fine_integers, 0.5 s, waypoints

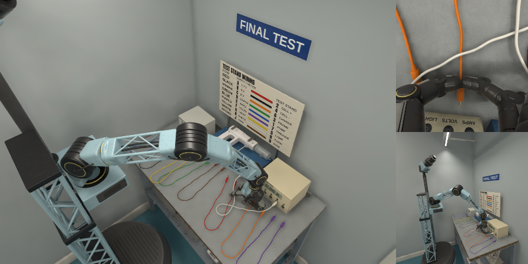R 664 -464 7, 3 1 -100, -10 99 1, 0, tips 0 -13 158, 30 117 163, 0 8 160, -30 112 167. Camera -34 -910 1326, 45 56 -69, 76 -65 -4
66410,-46390,697,-1550,31060,189,0,0,-1282,15803,3034,11673,16347,0,792,16041,-3034,11221,16666

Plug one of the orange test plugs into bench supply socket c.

66399,-46477,1052,-1552,31064,39,0,0,-476,15297,3034,10651,17029,0,-516,15239,-3034,10120,17353
